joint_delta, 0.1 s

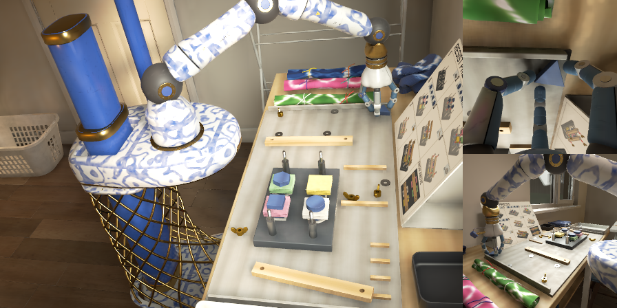R joints -35 62 -23 61 22 60 41, 615 243 29, 1 -1 -100, 88 -47 1, 37, tips 0 -16 147, 39 22 147, -16 10 147. Torso joints 521. Base. Camera 604 -1027 830, -29 76 -58, 96 23 -18

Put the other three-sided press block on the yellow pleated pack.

R500503501500500497500499t500500500i500500500m501499500 B500500500
